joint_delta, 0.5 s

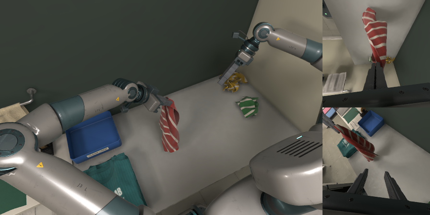R joints 99 63 -85 103 -60 79 3, 573 -277 447, 3 54 -84, 63 -66 -40, 54. L joints 126 38 -121 117 -52 31 -24, 553 20 461, 11 -66 -74, 99 16 1, 2. Torso joints 861. Base. Camera 73 249 1119, 56 -23 -79, -42 -91 -4

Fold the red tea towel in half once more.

R385566545524573374255500 L562465503468511611503498 B500500500
